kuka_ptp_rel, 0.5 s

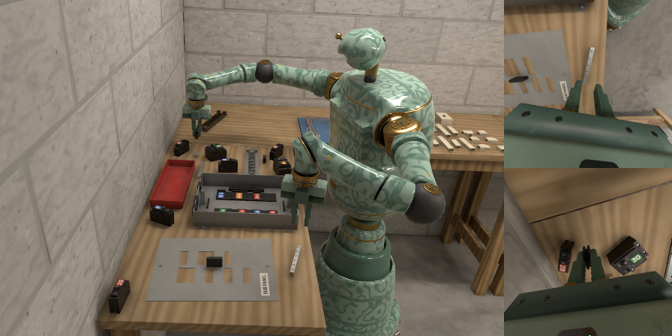R joints 104 44 -106 58 -110 97 -93, 606 -406 945, 1 0 -100, -97 24 -1, 11. L joints 79 73 -60 120 137 -128 -26, 406 351 1010, 0 -1 -100, -88 47 0, 24. Torso joints 300. Base. Camera 759 1234 1661, -21 -86 -47, -98 21 4

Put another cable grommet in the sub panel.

R: PTP_REL {A1 4.24, A2 -7.46, A3 3.12, A4 7.43, A5 0.24, A6 4.12, A7 12.54}
R: GRIP(0.0)
L: PTP_REL {A1 0.07, A2 -0.03, A3 -0.02, A4 0.05, A5 0.06, A6 -0.06, A7 0.12}
